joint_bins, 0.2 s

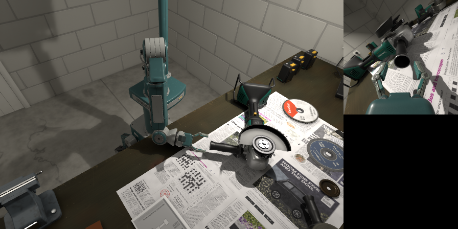R joints 40 39 115 106 81 57, 536 -185 57, 85 52 -2, 43 -73 -53, 55. Base. Camera 803 -683 816, -47 50 -73, 72 69 1

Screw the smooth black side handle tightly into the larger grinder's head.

135 112 132 111 114 130 212 128 128 128
